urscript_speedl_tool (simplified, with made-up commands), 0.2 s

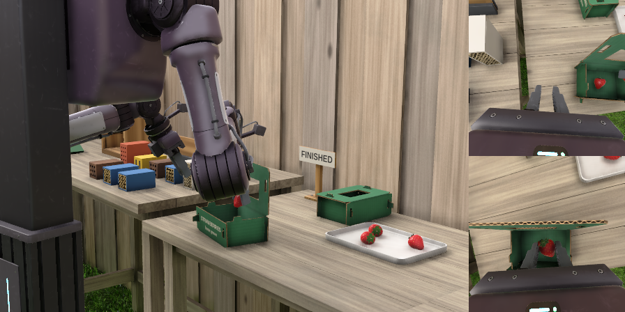R 15 377 1519, 23 95 21, 49 8 -87, 33. L -132 349 1685, 45 87 21, 43 0 -90, 22. Base. Camera 480, 0 18 98, 100 0 0

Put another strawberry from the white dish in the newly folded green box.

right: speedl(in_tool([0.036, -0.167, 0.033, 0.06, 0.02, 0.15]), a=5)
right: rq_move(179)
left: speedl(in_tool([-0.001, 0.000, -0.001, 0.00, 0.00, 0.00]), a=5)
left: rq_move(203)
set_base([0.000, 0.000, 0.00])
